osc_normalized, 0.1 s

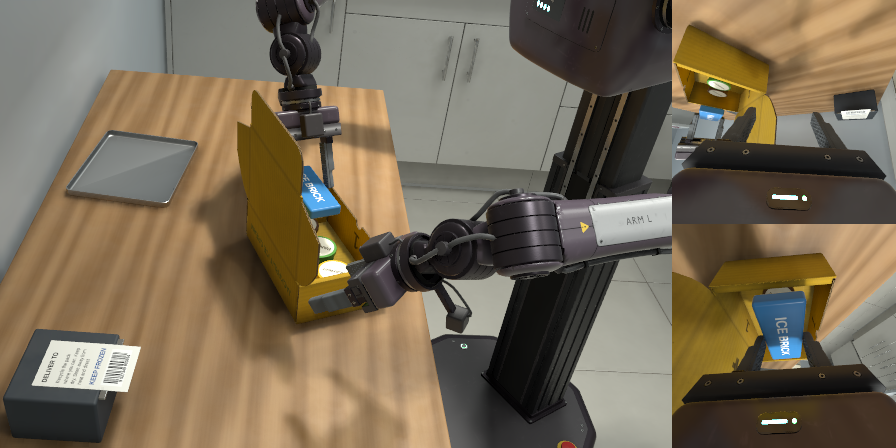R 511 -111 129, 7 47 -88, -99 13 0, 54. L 625 148 153, 31 -68 -67, 91 41 0, 80. Base. Camera 1077 735 784, -48 -65 -58, -84 54 10

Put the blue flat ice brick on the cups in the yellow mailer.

[0.016, 0.101, -0.052, 0.000, 0.000, 0.000, 0.08, -0.001, 0.004, 0.000, 0.000, 0.000, 0.000, -0.45, 0.000, 0.000, 0.000]
